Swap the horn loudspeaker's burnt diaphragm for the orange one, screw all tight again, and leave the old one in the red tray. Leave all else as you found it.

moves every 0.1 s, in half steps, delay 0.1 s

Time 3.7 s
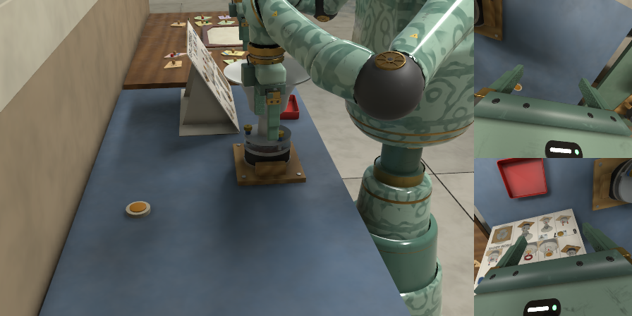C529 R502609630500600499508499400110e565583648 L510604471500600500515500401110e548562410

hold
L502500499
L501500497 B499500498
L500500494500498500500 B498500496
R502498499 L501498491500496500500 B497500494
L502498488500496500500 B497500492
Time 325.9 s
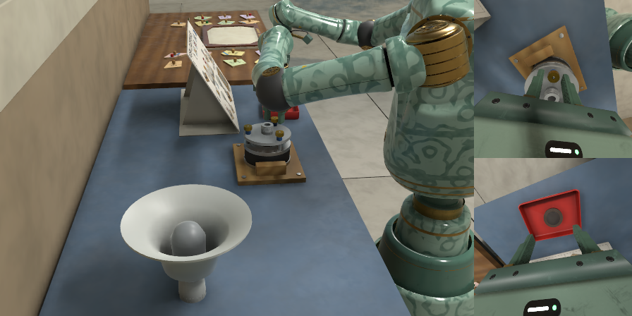C529 R532645652500600500499500400075e603607650 L523646570500600500581500441035e517594497

L501454497500442500500
L499420492500434500500
L493400477500428500540
L485398452500422500540
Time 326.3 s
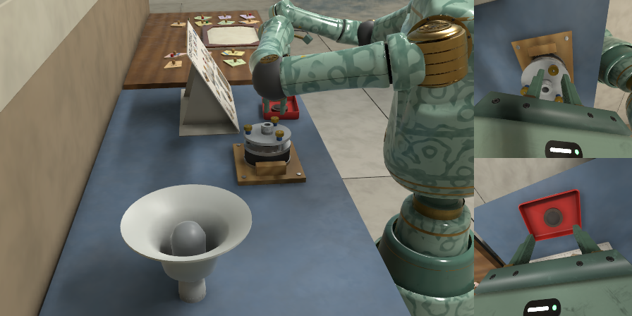C529 R532645652500600500499500400075e603607650 L522634569500600500598500479039e514581495

L475420422500420500521
L465454396500424500500
L459484381499430498500
L457496375499434498500
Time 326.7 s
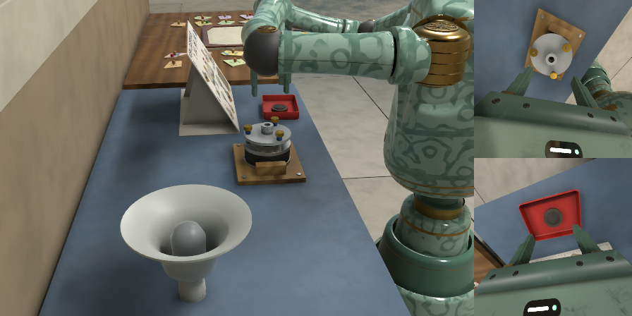C529 R532645652500600500499500400075e603607650 L516621552499600501594501534076e510569475

L459500374499436498500
L459500374497436499500
L459500374497436499500
L457500375497436499500
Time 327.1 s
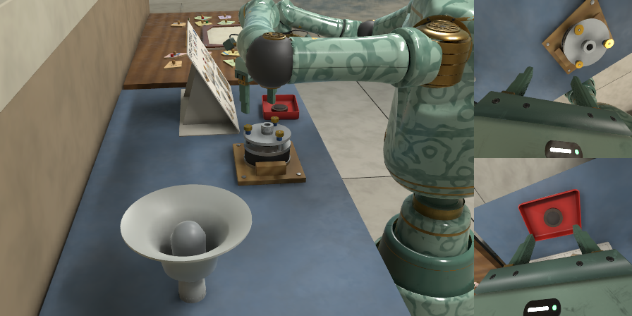C529 R532645652500600500499500400075e603607650 L507620526500600500568500573076e514567450

L456500373500436500500
L456502373500436500500
L459502374497436499500
L459500374497436499500e557496421
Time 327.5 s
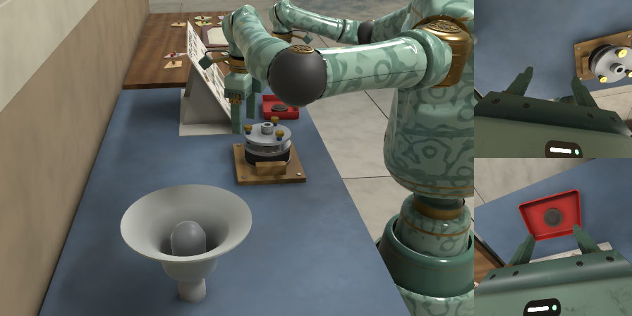C529 R532645652500600500499500400075e603607650 L498621501500600501528499596076e525567429

L457500375498436501500
L457500375500434500500
L457500375499436498500
L457500377497436499500
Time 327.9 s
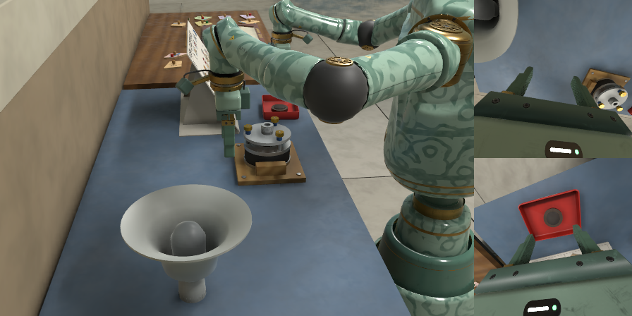C529 R532645652500600500499500400075e603607650 L489621475500600501481499598076e536567416

L457500377498436501500
L457500377498436501500
L460500378498438501500
L460502383498438501500
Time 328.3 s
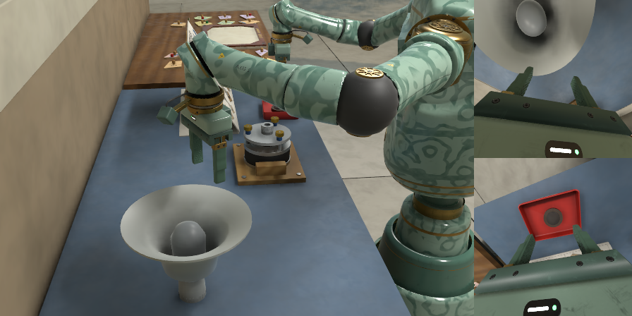C529 R532645652500600500499500400075e603607650 L480621449500600500439500579076e543569411

L466504399500446500500
L476508430500460500500
L487508462498476501500
L494504485
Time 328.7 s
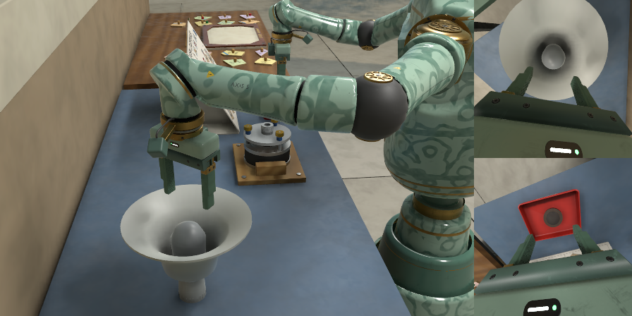C529 R532645652500600500499500400075e603607650 L474622431500600501415500553076e544569410

L499500498498498501500
hold
L500500500
hold
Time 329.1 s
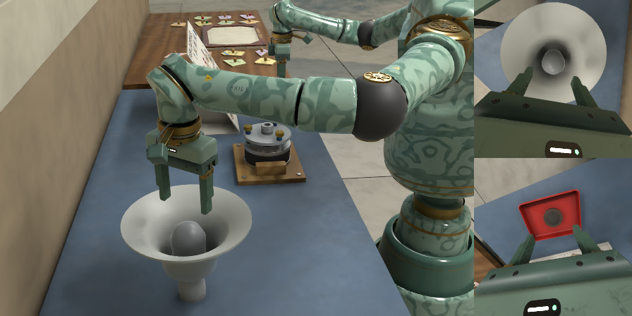C529 R532645652500600500499500400075e603607650 L473622430500600500414500552076e544569410

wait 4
L501498502
hold
hold
L500498500
hold
L500500500
L502512499
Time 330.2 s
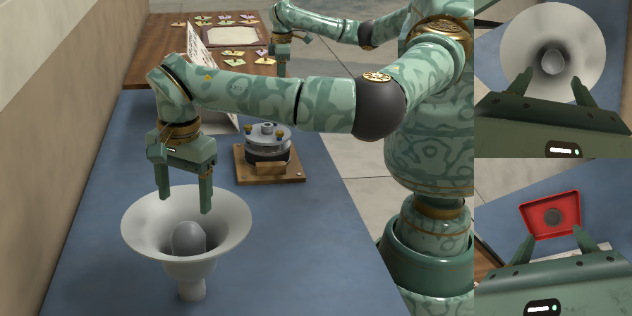C529 R532645652500600500499500400075e603607650 L473622431500600500414500552076e543569411

L502524499
L502534499
L500540500
L500552500
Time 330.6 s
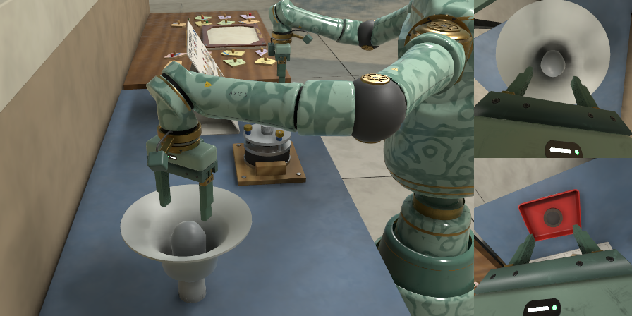C529 R532645652500600500499500400075e603607650 L473628431500600500414500552076e543570411

L500560500
L500558500
L500548500
L502538499e494500502
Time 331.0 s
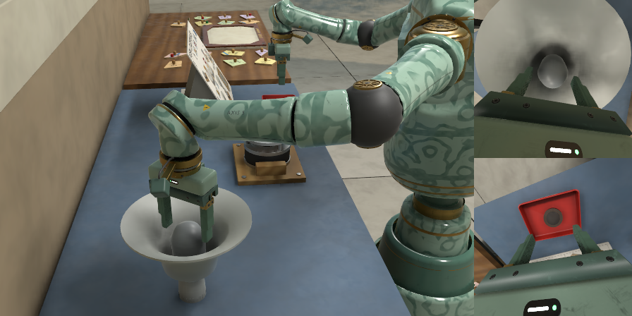C529 R532645652500600500499500400075e603607650 L473640431500600500414500552076e542573411

L502530499
L500516500
hold
hold
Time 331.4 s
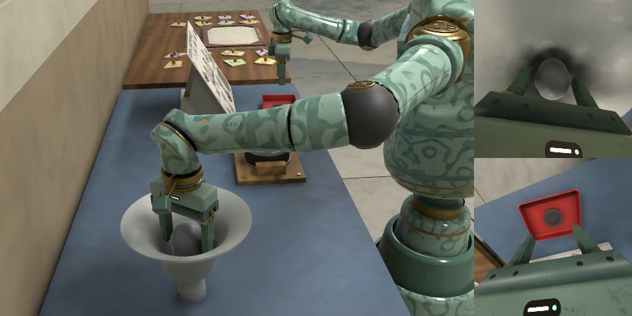C529 R532645652500600500499500400075e603607650 L473645430500600500414500552076e542573412

L502498499500500500460
L500498500500500500460
L500498500500500500460
L500498500500500500490
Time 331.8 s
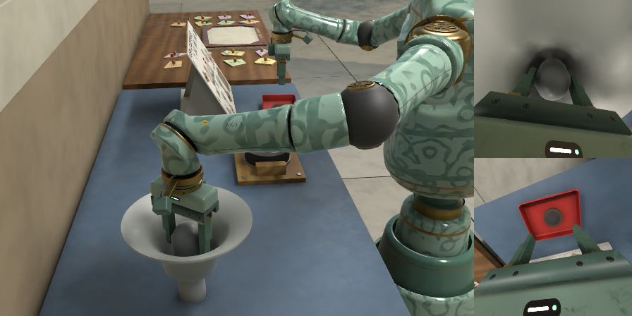C529 R532645652500600500499500400075e603607650 L473645430500600500414500552063e541573412

L502498499500500500490
L502498499500500500490
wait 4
L500482500
L502462499
L501438502501494502500
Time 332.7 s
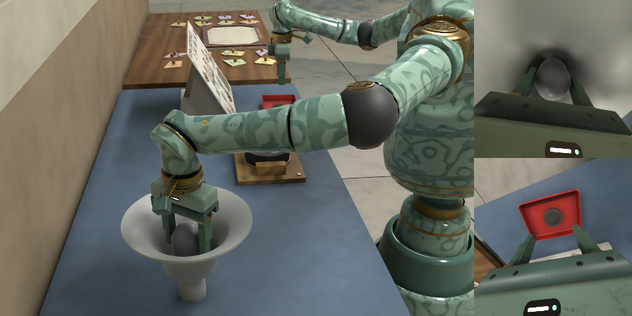C529 R532645652500600500499500400075e603607650 L473643430501600500414501552063e542572411

L503420503500484500500
L503398507500460500500
L507384517500436500500
L513382538502418499500
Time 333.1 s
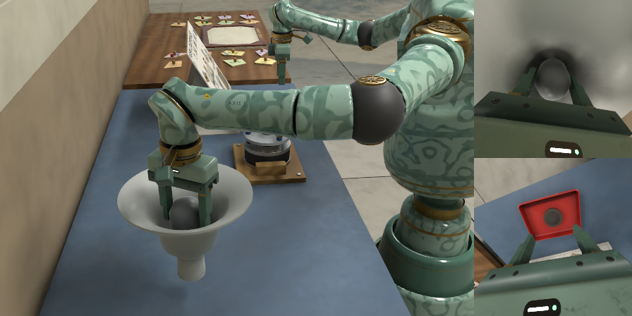C529 R532645652500600500499500400075e603607650 L473626431500600500406500533063e544569410

L521392558501410497500
L529424588501412497500
L536460611499418498500
L543486623499424498500e478478520
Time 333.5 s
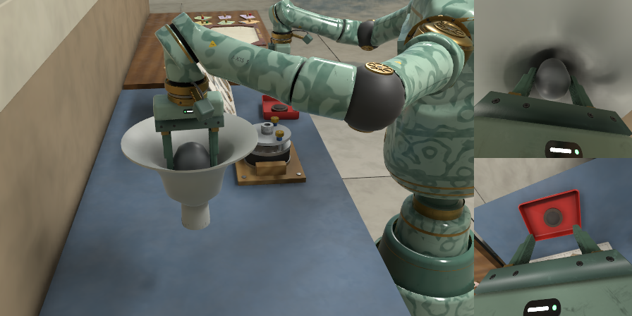C529 R532645652500600500499500400075e603607650 L478607445500600500404500472063e541565412

Re501496497 L545494629502426499500e475474523
L546496630502426499500e468470534
L545498629501428497500e462468541
L543496629501428497500
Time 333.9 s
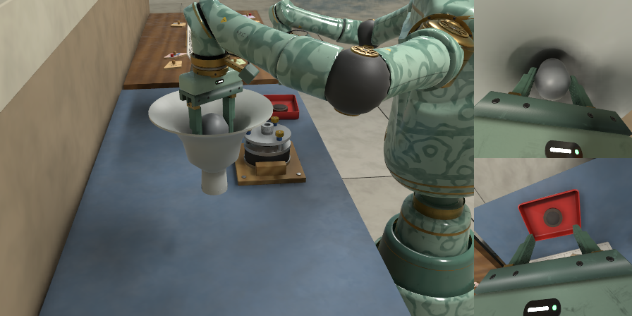C529 R532645652500600500499500400075e603607650 L487607471500600499432499427063e535559419

L545496629502426499500
L547494628502426499500
L547496628502428499500
L546496630502428499500
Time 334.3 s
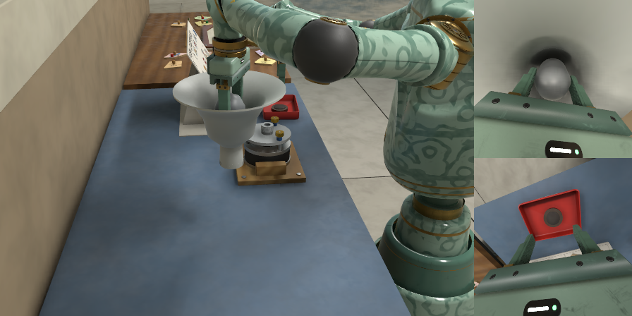C529 R532645652500600501499501400075e603607650 L495607497500600500478500402063e525550433

L546498630501428497500
L547496628501428497500
L547496628502426499500
L545496629500426500500
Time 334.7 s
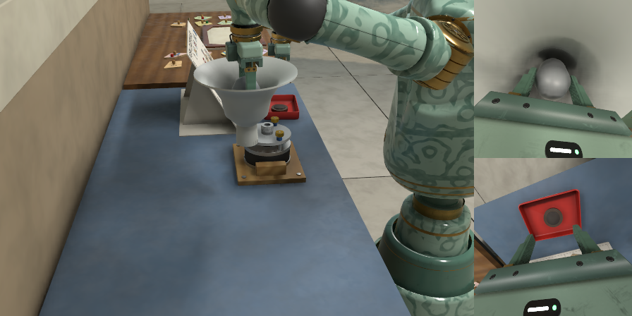C529 R532645652500600500499500400075e603607650 L504607523500600500530499405063e519540456

L547496628500426500500
L545502624502426499500
L541512615503426501500
L528524581503440501500
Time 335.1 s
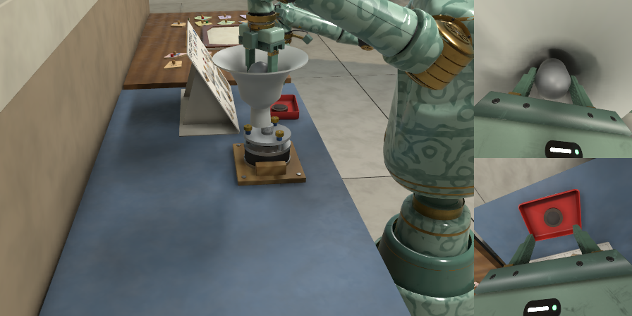C529 R532645652500600500499500400075e603607650 L513608549500600500574499433063e521532482

L518528545502458499500e522480560
L506520515502478499500e518482534
L501504504
hold
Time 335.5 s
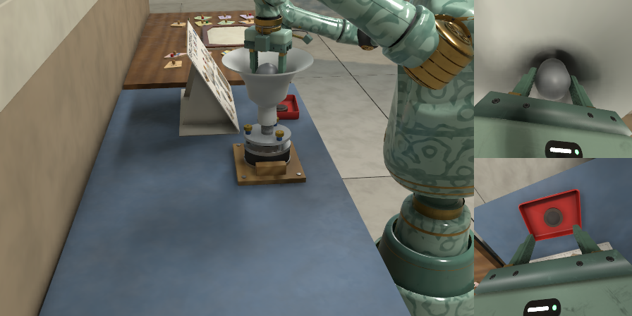C529 R532645652500600500499500400075e603607650 L516613557500600500589500454063e524529490

hold
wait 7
L503498501
L503502503
L503508503
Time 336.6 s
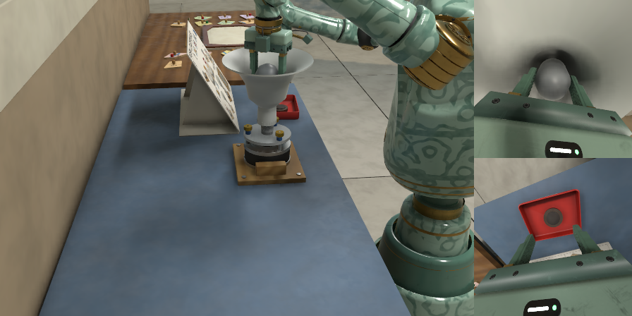C529 R532645652500600500499500400075e603607650 L516613558500600501589500454063e524530490

L503510501
L502510499
L502510499
hold
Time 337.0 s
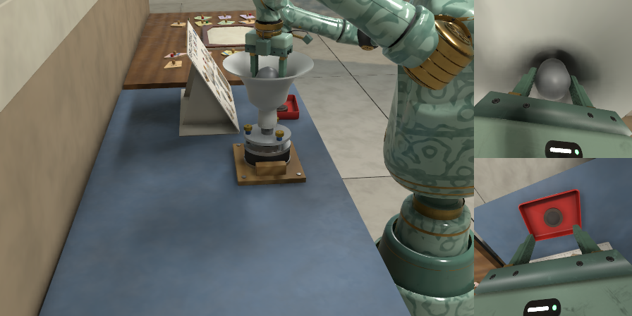C529 R532645652500600500499500400075e603607650 L516616558500600501589500454063e523531491

hold
hold
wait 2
L499504498
L499510498
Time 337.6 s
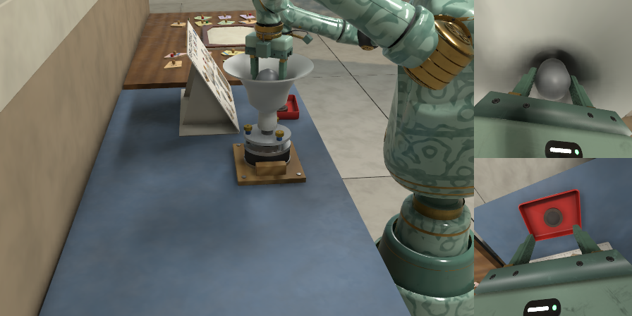C529 R532645652500600500499500400075e603607650 L516616558500600501589500454063e523531491

L502514499
L502512499
L502506499
hold
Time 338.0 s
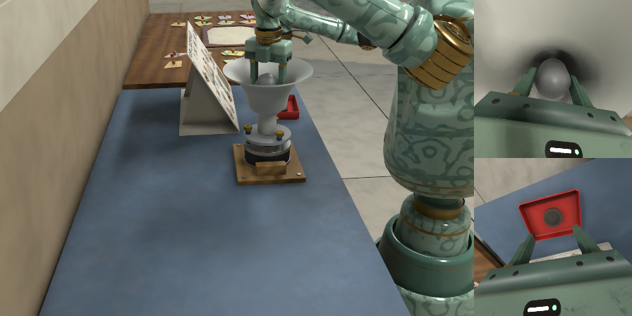C529 R532645652500600500499500400075e603607650 L516619558500600501589500454063e522533492

hold
L501502497500548500500
L501502497501598502500
L499502496501622502500
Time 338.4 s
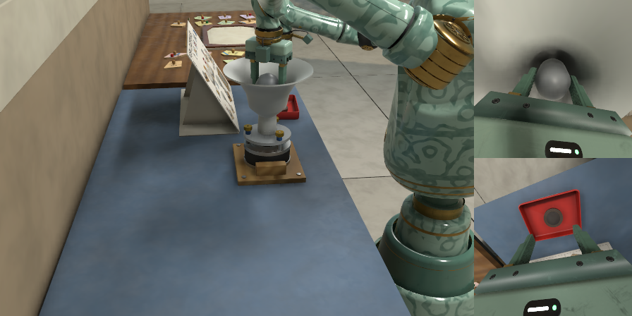C529 R532645652500600500499500400075e603607650 L517620558500600500577500436064e520536491

L499500496501622502500
L497500497501622502500
L497500497503622501500
L497500497503622501500
